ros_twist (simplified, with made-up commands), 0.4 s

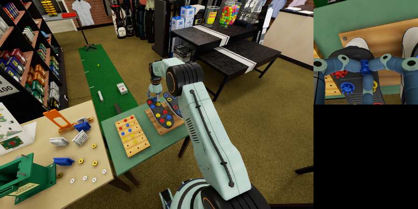R 618 -10 133, -6 4 -100, -52 -85 -1, 18, tips 0 -17 131, 15 5 131, -14 13 133. Base. Camera 45 183 773, 62 -22 -76, -34 -94 0

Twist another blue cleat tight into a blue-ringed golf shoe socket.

twist: {linear: {x: -0.001, y: 0.002, z: 0.012}, angular: {x: -0.07, y: -0.10, z: 0.02}}
gripper: {position: 0.003}
thumb: {thumb_x: 0.000, thumb_y: -0.016, thumb_z: 0.008}
index: {index_x: 0.029, index_y: 0.004, index_z: 0.017}
middle: {middle_x: -0.021, middle_y: 0.033, middle_z: 0.026}
cmd_vel: {linear: {x: 0.000, y: 0.000}, angular: {z: 0.000}}
